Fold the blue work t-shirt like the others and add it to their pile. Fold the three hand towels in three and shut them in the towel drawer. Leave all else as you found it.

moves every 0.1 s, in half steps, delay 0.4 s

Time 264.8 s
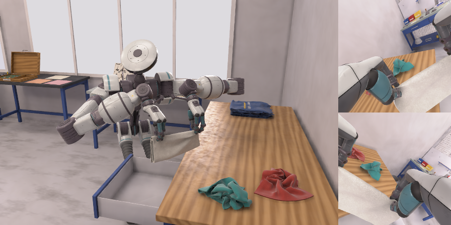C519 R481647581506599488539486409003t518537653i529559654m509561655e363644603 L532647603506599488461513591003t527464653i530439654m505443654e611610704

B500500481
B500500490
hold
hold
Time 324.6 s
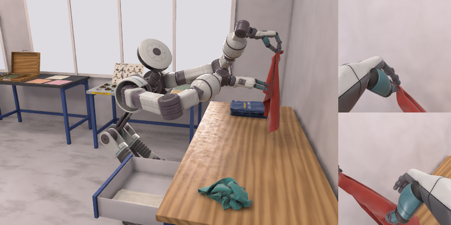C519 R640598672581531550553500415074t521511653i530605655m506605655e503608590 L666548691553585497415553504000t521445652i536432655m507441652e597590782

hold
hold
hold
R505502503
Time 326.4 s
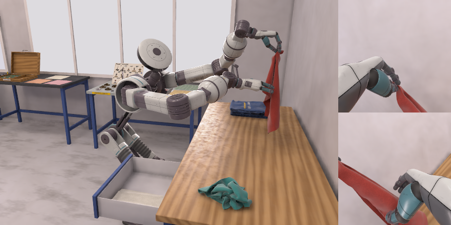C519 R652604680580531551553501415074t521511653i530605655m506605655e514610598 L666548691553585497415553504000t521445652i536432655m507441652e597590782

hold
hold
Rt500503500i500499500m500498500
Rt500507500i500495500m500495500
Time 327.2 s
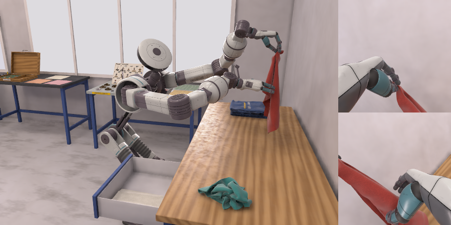C519 R653604681580531551554500416069t521514653i530604655m506603655e515611599 L666548691553585497415553504000t521445652i536432655m507441652e597590782

Rt500503500i500495500m500494500
Rt500504500i500495500m500494500
Rt500504500i500495500m500494500
Rt500504500i500494500m500494500
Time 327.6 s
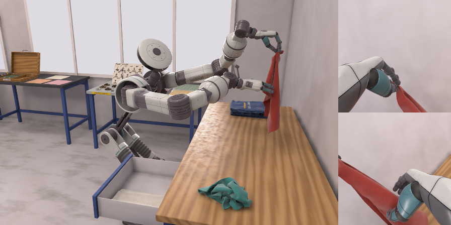C519 R653604681580531551554500416057t521519654i530597655m506595655e515611599 L666548691553585497415553504000t521445652i536432655m507441652e597590782

Rt500504500i500494500m500494500
Rt500505500i500494500m500494500
Rt500505500i500494500m500494500
Rt500505500i500494500m500494500
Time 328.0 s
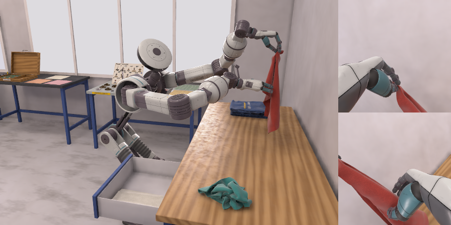C519 R653604681580531551554500416046t521523654i530590655m506588655e515611599 L666548691553585497415553504000t521445652i536432655m507441652e597590782

Rt500506500i500494500m500494500
Rt500506500i500494500m500494500
Rt500506500i500494500m500494500
Rt500506500i500494500m500494500
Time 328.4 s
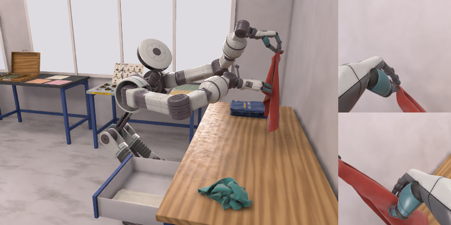C519 R653604681580531551554500416032t522529654i530582655m506580655e515611599 L666548691553585497415553504000t521445652i536432655m507441652e597590782

Rt500506500i500494500m500494500
Rt500506500i500494500m500494500
Rt500506499i500494499m500494499
Rt500506499i500493499m500493499
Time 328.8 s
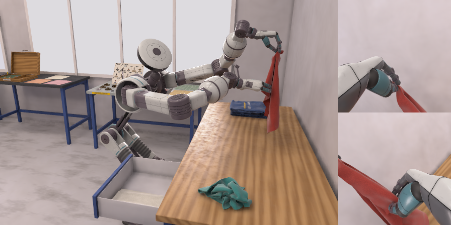C519 R653604681580531551554500416017t522536654i530575655m506572655e515611599 L666548691553585497415553504000t521445652i536432655m507441652e597590782

Rt500506500i500494500m500494500
Ri500495500
Rt500503499i500494499m500498499
Rt501518495i500488496m501493497
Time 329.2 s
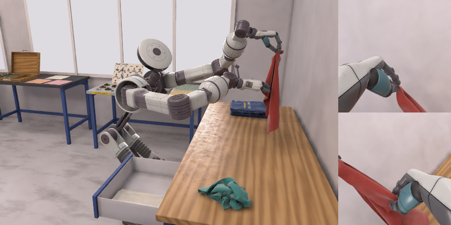C519 R653604681580531551554500416005t522542653i530568655m506566655e515611599 L666548691553585497415553504000t521445652i536432655m507441652e597590782

Rt503531489i499480492m501489494
Rt504541483i498475488m501486492
hold
hold
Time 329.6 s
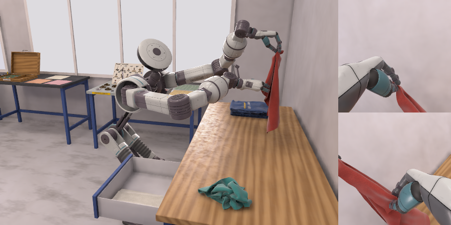C519 R653604681580531551554500416003t522541654i530564655m506563655e515611599 L666548691553585497415553504000t521445652i536432655m507441652e597590782

hold
hold
hold
hold
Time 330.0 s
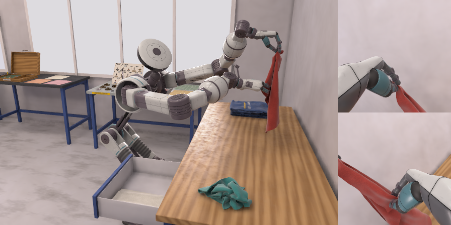C519 R653604681580531551554500416000t522543654i531564655m503562655e515611599 L666548691553585497415553504000t521445652i536432655m507441652e597590782

hold
hold
hold
hold
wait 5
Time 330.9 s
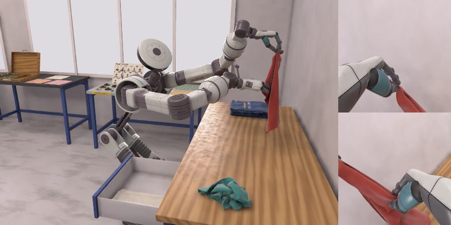C519 R653604681580531551554500416000t522543654i531564655m503562655e515611599 L666548691553585497415553504000t521445652i536432655m507441652e597590782

hold
hold
hold
hold
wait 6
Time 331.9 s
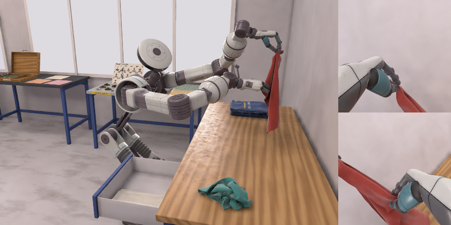C519 R653604681580531551554500416000t522543654i531564655m503562655e515611599 L666548691553585497415553504000t521445652i536432655m507441652e597590782

hold
hold
hold
hold
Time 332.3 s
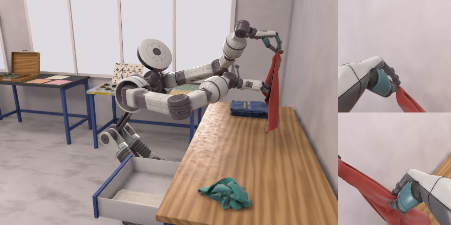C519 R653604681580531551554500416000t522543654i531564655m503562655e515611599 L666548691553585497415553504000t521445652i536432655m507441652e597590782

R502500496496498500500 L504502502
R504498491493498501500 L505504503
R509496486488498503500 L509506504
R510496483482496505500 L512506508500502500500
R512492479478494505500e494468499 L517508510500504500500
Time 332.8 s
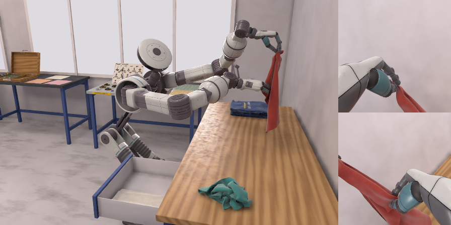C519 R653604681580532551554499416000t522543654i531564655m503562655e515611599 L666548692553585497415553504000t521445652i536432655m507441652e597590782

R514492475475494506500e490462498 L517510510500504500500
R515488472475494506500 L517512510498504499500
R517488473474494508500 L519510511498506499500
R516486475472494507500 L521512512
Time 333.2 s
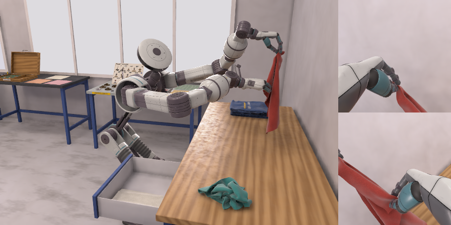C519 R655604677577540549556491418000t522543654i531564655m503561655e514606598 L669550693553585497415553506000t521445652i536432655m507441652e597592783

R518486475472494507500e497460507 L521512512500504500500
R516486475472494507500e498456510 L519512511500504500500
R517482473473494505500 L519512511500504500500
R517478473475494506500 L517510510500504500500
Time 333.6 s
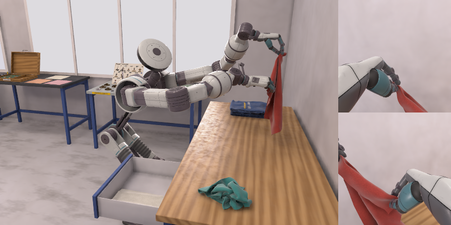C519 R658602671573554543561478424000t523543654i531564655m503561655e513598599 L673552695553585494416553508000t521445652i536432655m507441652e598594786

R517476473474494508500 L519512511500504500500
R519474474472494507500m504488494 L519512511500504500500e500508518
R520474476473494505500 L520512514500504500500e500506518
R521472479473494505500 L519510511498504499500
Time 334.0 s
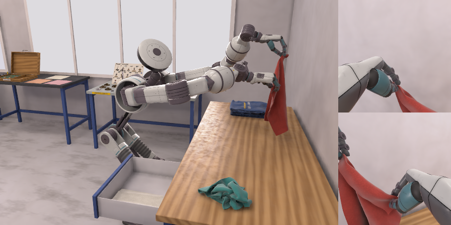C519 R662599665569564535565468432000t523543654i531564655m503561654e512592600 L677555697552585493416553511000t521445652i536432655m507441652e598596788

R520472481473496505500m501487493e509462524 L519514511500504500500
R522472486473496505500t502539483e508462526 L519512511500506500500
R523472489472494507500e512464530 L519512511
R522474490472494507500 L521512512498504499500
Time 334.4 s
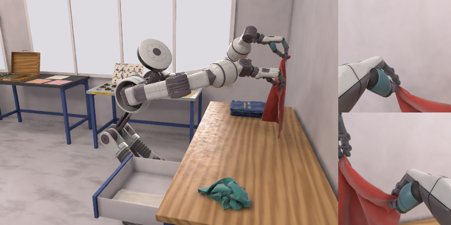C519 R666593659563574523571457444000t524543654i531564655m507562655e514583605 L682558700552585491416553514000t521445652i536432655m507441652e599599792

R523472493473494505500 L519512511500504500500
R523472493473494505500 L519512511500504500500
R523472493475494506500 L517510510500504500500
R520476494477496507500 L517510510500504500500
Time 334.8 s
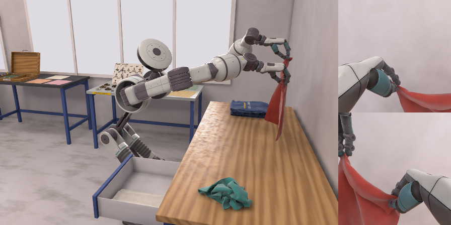C519 R671588655558581510576451457000t525543654i531564655m511562655e516575611 L686560702552585489417553516000t521445652i536432655m507441652e599601795

R518478495478496505500 L515508509500504500500
R516480499481496502500e510480527 L514508509
R512484497486498502500 L511506505499502497500
R509488500490498502500 L505504503
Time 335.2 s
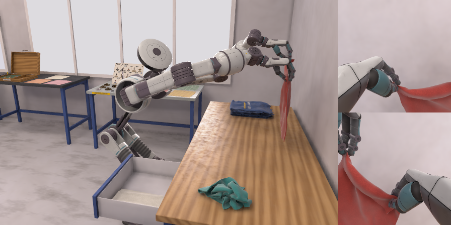C519 R676582653553584496580448469000t525543654i531564655m511562655e521571618 L690563704551585488417553519000t521445652i536432655m507441652e599603796

R505492498493498501500 L503504504500502500500
R503494499 L502502501
R500498500498500499500
R500500500
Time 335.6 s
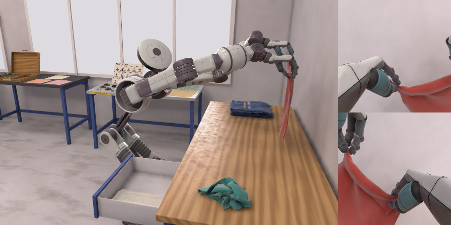C519 R678579652552585489582447477000t525543654i531564655m511561655e522568623 L693564705552584487418553520000t521445652i536432655m507441652e599604797

hold
hold
hold
hold
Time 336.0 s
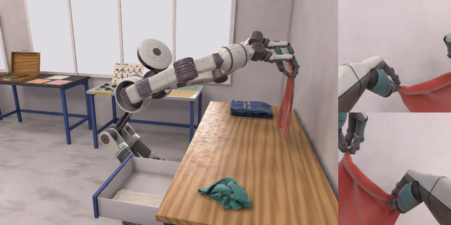C519 R679578652552585487582447479000t526543654i531564655m511561655e523567624 L693565706552585487418553521000t521445652i536432655m507441652e599605798

hold
hold
hold
hold
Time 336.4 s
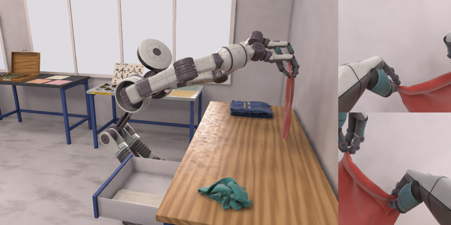C519 R679578652552585487582447479000t526543654i531564655m511561655e523567624 L693565706552585487418553521000t521445652i536432655m507441652e599605798

hold
hold
hold
hold
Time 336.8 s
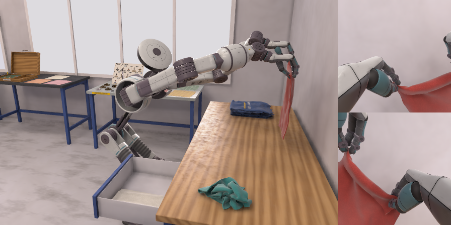C519 R679578652552585487582447479000t526543654i531564655m511561655e523567624 L693565706552585487418553521000t521445652i536432655m507441652e599605798

hold
hold
hold
hold
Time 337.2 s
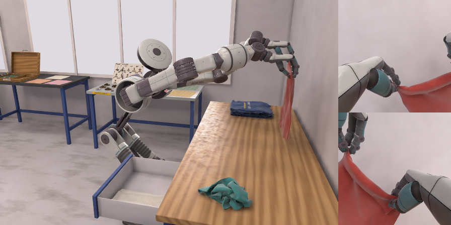C519 R679578652552585487582447479000t526543654i531564655m511562655e523567624 L693565706552585487418553521000t521445652i536432655m507441652e599605798

hold
hold
hold
hold
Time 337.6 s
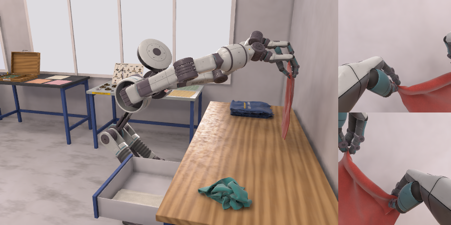C519 R679578652552585487582447479000t526543654i531564655m511562655e523567624 L693565706552585487418553521000t521445652i536432655m507441652e599605798

hold
hold
hold
hold
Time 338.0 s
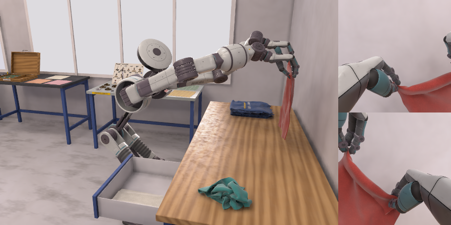C519 R679578652552585487582447479000t526543654i531564655m511562655e523567624 L693565706552585487418553521000t521445652i536432655m507441652e599605798

hold
hold
hold
hold
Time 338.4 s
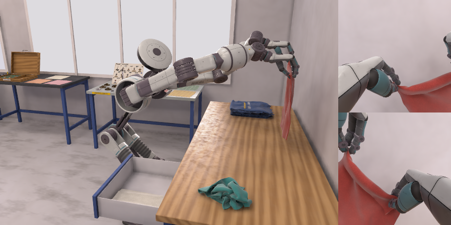C519 R679578652552585487582447479000t526543654i531564655m511562655e523567624 L693565706552585487418553521000t521445652i536432655m507441652e599605798

hold
hold
hold
hold
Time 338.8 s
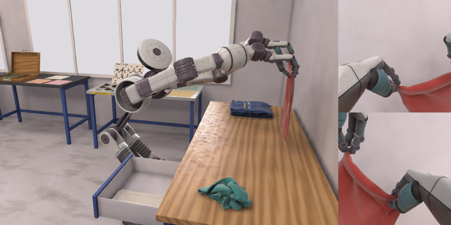C519 R679578652552585487582447479000t526543654i531564655m511562655e523567624 L693565706552585487418553521000t521445652i536432655m507441652e599605798

hold
hold
hold
R508506497 L510504498
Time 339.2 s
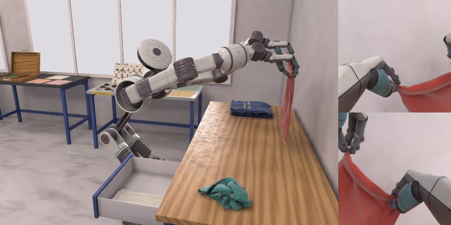C519 R679578652552585487582447479000t526543654i531564655m511562655e523567624 L693565706552585487418553521000t521445652i536432655m507441652e599605798

R519516493 L520510496
R530528492 L529518494502500501500
R536536490499500502500 L536526493
R534544489e524520515 L534534494501500503500
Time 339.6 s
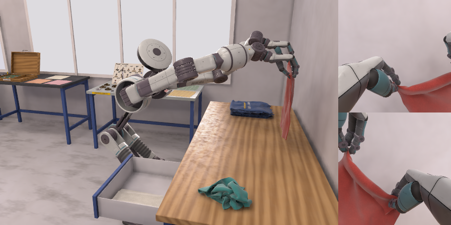C519 R679578652552585487582447479000t526543654i531564655m511562655e523567624 L693565706552585487418553521000t521445652i536432655m507441652e599605798

R528552491501500503500e519522511 L529542496
R515556496501500503500 L514548498499500502500
R501556498502500505500 L500554500501502503500e503524517
R488562501501500507500 L488558503502500505500
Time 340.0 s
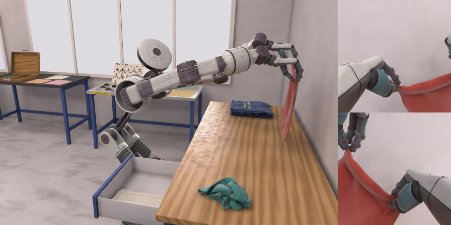C519 R686586650550585487583448479000t526543654i531564655m511561655e529572627 L700570704550586487417552522000t521445652i536432655m507441652e600606794

R481560502501500507500e495512482 L477560507501500507500
R475554506503500508500 L470556508501500507500
R470550508502500510500 L466552511501500507500
R464548510502500510500 L460548510501500507500
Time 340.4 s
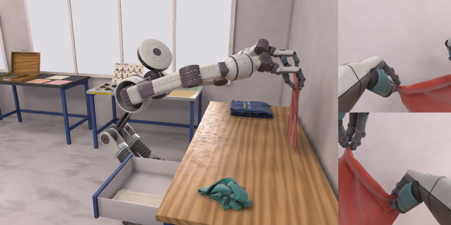C519 R687600649547587488585451478000t526543654i531564655m511561655e530578626 L701582704548587488416549522000t521445652i536432655m507441652e600612797

R459544512503500508500 L453544511502500505500
R453540511503500508500e478500472 L448540511502500505500
R448538511500500509500e475496473 L448542513503500508500
R450538512500500509500e478496476 L447540515
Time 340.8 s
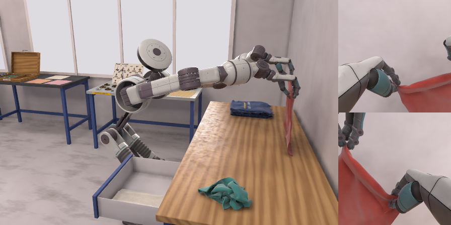C519 R681611651542590489587457477000t525543654i531564655m511561655e527580621 L694594706544589489414546522000t521445652i536432655m507441652e600620804

R453542511502500510500e478500476 L448542513501500507500
R455544512504500511500e482504478 L452544513503500508500
R457546511504500511500e483504481 L455544512503500508500
R457546511502500510500 L453544511503500508500
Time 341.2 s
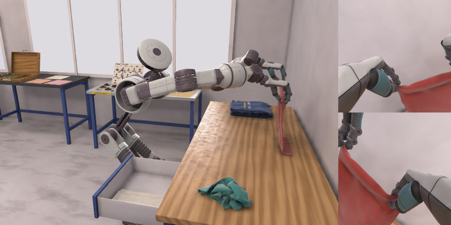C519 R670620654537592490589461477000t525543654i531564655m511561655e522580615 L682603709542590490413543523000t521445652i536432655m507441652e598626812

R457544511502500510500 L453544511503500508500
R457544511502500510500 L452544513501500507500e490516526
R457544511502500510500 L453546511501502507500e489516528
R457544511502500510500 L455544512503500508500e490516526
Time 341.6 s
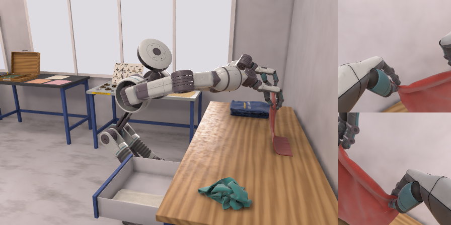C519 R660630656531595492591468476000t525543654i531564655m511561655e518581610 L671613712538592491411539523000t521445652i536432655m507441652e596632819

R457546511504500511500 L455546512503500508500e490514526
R458544509504500511500 L455544512501500507500e489518524
R458542509502498510500 L453544511501500507500e489518524
R457542511502498510500 L453542511503500508500e490516522
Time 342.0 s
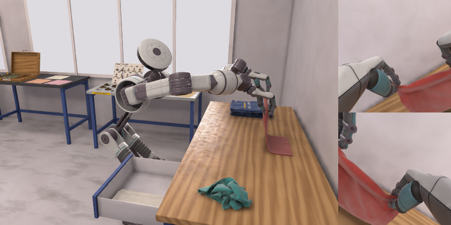C519 R650640659525597493593474475000t525542654i531564655m511561655e515583606 L661623715534594492409535524000t521445652i536432655m507441652e594636825

R456542510502500510500 L452542513503500508500
R457540511502500510500 L452542513503500508500
R457540511501500512500e493504492 L452542513501500507500
R457538511503500512500e494500495 L452540513501500507500
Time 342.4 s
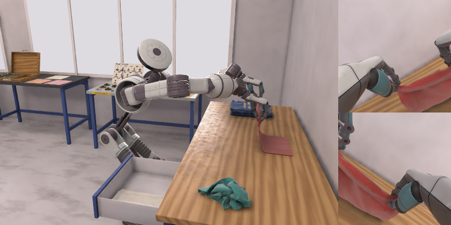C519 R641650662519598496595481475000t525542654i531564655m511561655e512586603 L651633717529595493408530524000t521445652i536432655m507441652e591640831

R459534512503500512500 L450538512503500508500
R460534510502500514500 L448540511503500508500
R460534510503500517500 L450540512502500510500
R460532510505500518500 L449538514502500510500
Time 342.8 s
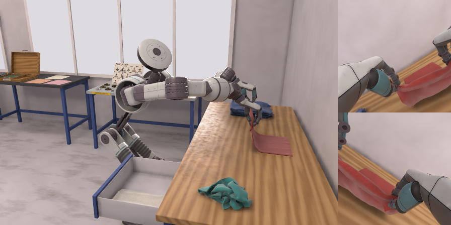C519 R631658664511599497596488475000t525542654i531564655m511561655e510587600 L640642720525597493407526524000t521445652i536432655m507441652e588644836

R460530510505500518500e497502496 L448536513503500508500e490506517
R460530510505500518500e498498499 L448536513503500508500
R460528510505500518500m496488493 L448534513502500510500
R460528510503500517500 L447534515502500510500
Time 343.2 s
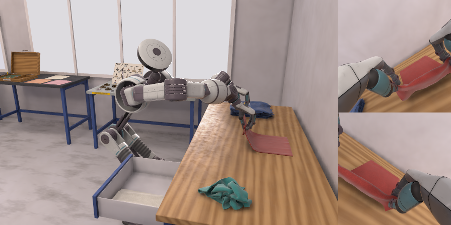C519 R623665666502600499597498475000t525542654i531564655m511561655e510589599 L630650723520598495405521525000t521445652i536432655m507441652e586646839

R457528511503500517500 L447534515503500508500
R457526511504500520500 L446532512502500510500
R457524511506500520500e499506497 L446532512504500511500
R461520508505500518500e500502500 L452526513504500511500
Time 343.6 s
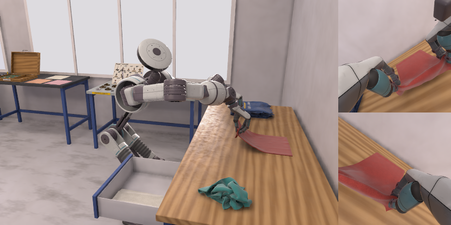C519 R612672669488599503596512475000t524542654i531564655m506560654e509590598 L616659726514599496404514525000t521445652i536432655m507441652e583649844

R465518508505500518500e502502501 L457522511503500512500
R470514508503500517500 L463518509504500511500
R475510506503500512500 L471514506503500508500
R482508505502500510500 L478512505501500507500
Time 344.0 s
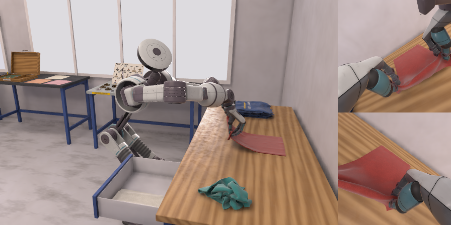C519 R602678672475597507593526476000t525542654i531563655m505559654e508592597 L605665729508600498403508525000t521445652i536432655m507441652e581652847

R488504503501500507500 L485508504502500505500
R493502501 L492504503
R497500501501500503500
R500500500
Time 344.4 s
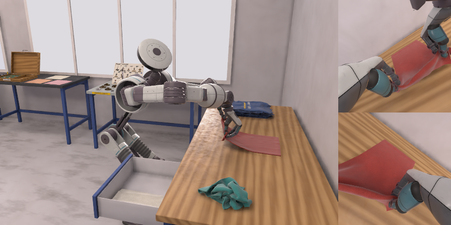C519 R597680673467594509591535476000t525542654i531563655m505559654e509592597 L598668731502600499403502525000t521445652i536432655m507441652e580653847

hold
hold
R498506499499500497500 L500504500e500494504
R496512500499500493500 L498510499
